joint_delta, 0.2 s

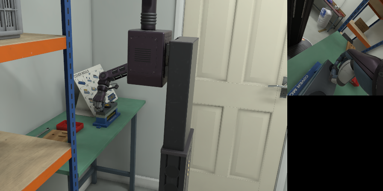R joints 33 61 -58 80 109 -64 -95, 394 -284 93, 0 0 -100, -5 100 0, 5, tips 15 27 91, 15 52 92, 6 37 62, -8 33 55, -18 33 50. Torso joints 811. Base. Camera -247 1107 663, 25 -92 -30, -96 -28 4

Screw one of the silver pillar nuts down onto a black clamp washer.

R508492498491494476478499t500501500i499501500m500500500r500500500l500500500 B500500500
